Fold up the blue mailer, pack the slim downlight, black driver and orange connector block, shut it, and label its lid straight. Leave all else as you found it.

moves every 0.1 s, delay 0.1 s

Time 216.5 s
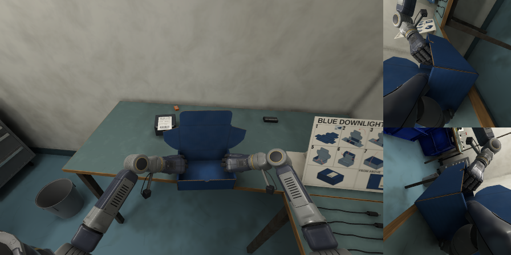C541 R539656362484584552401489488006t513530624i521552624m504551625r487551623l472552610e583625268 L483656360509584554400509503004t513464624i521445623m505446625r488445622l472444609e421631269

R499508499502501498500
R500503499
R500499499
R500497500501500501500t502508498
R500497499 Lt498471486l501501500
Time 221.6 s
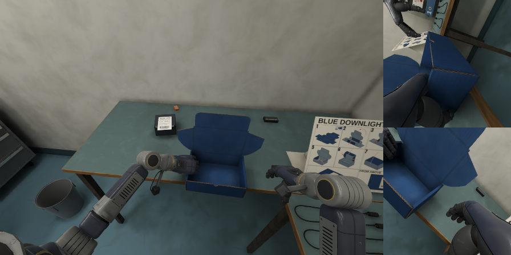C541 R572632325501600501493499600086t515496625i521597626m504597625r488598621l473596607e572635244 L496656359517583553402510516005t512465624i521445624m504446625r488444621l472443610e420628277

R503493505503503498500e497501507
R503491506503503498500e498500508
R504490507503503497500e496499510
R504489508504503497500e495500511
R504488508505504498500e494500511
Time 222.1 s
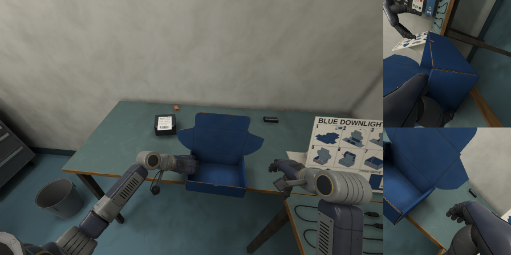C541 R574628329505600506498494600086t515496625i521597626m504597625r488598621l473596607e570635248 L496656359517583553402510516005t512465624i521445624m504446625r488444621l472443610e420628277

R504487508505505498500e493500511
R504487508504505498500e492500512
R503487508504505498500e491500512
R503488507505506498500e489500512
R502488506505506499500e487501511
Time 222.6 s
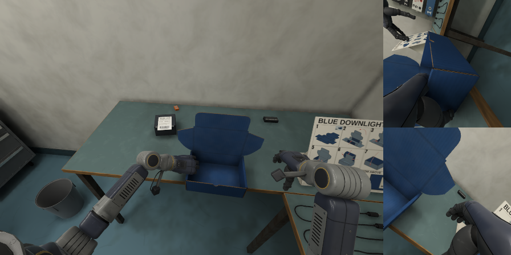C541 R576622334510599514506486599086t515496625i521597626m504597625r488598621l473596607e566635254 L496656359517583553402510516005t512465624i521445624m504446625r488444621l472443610e420628276

R502489505504506500500e486500511 Lt500482494i500502499m500509495l500502499
R502491505504507500500e485499510
R501493504503507501500e483499509
R500495502502508502500e482499508
R500497501502508503500e481499507
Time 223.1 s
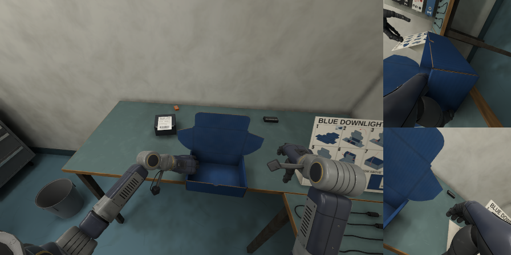C541 R578616337512597520519478596086t515496625i521597626m504597625r488598621l473596607e558635260 L496656359517583552402510516005t512465624i521445623m503446625r488444621l472444609e420628277

R500500500502509503500e480500505
R500502499501509504500e480499504
R499504497500509504500e480498502
R498507496499509504500e480498500
R498509495498509504500e480498499
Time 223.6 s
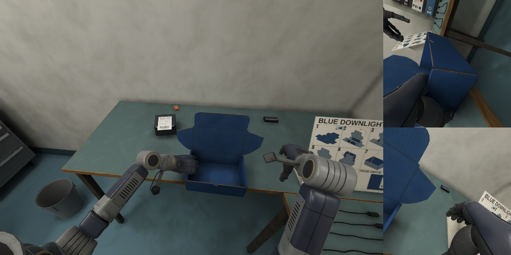C541 R577617337508598520536478591086t515496625i521597626m504597625r488598621l473596607e547634262 L496656359517583552402510516005t512465624i521445623m503446625r488444621l472444609e420628277

R498511494497509504500e480498498
R498512493497509504500e481498496
R498513491497509504500e483498495
R497513490496508503500e484499494
R497514490496507502500e485498494
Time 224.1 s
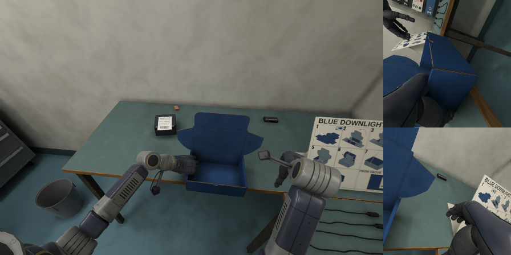C541 R576623334503599514553486584086t515496625i521597626m504597625r488598621l473596607e537634259 L496656359517583552402510516005t512465624i521445623m503446625r488444621l472444609e420628277

R498514490496507502500e485498494
R498513490496507502500e487498494
R498512490496506502500e489498494
R498511490496505501500e490498494
R499510490496504501500e492498494
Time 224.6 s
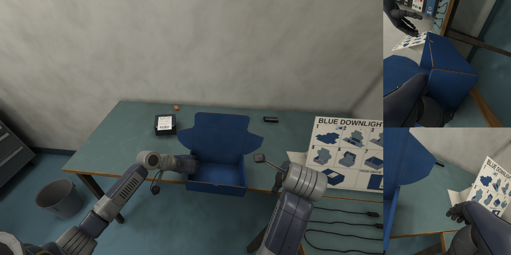C541 R575631329501600506564495577086t515496625i521597626m504597625r488598621l473596607e530633255 L496656359517583552402510516005t512465624i521445623m503446625r488444621l472444609e420628277

R499508492497503501500e493498495
R499506493498503500500e494499496
R499505494498502500500e495499497
R499504496498501500500e497499499
R500502497499501500500e498499500
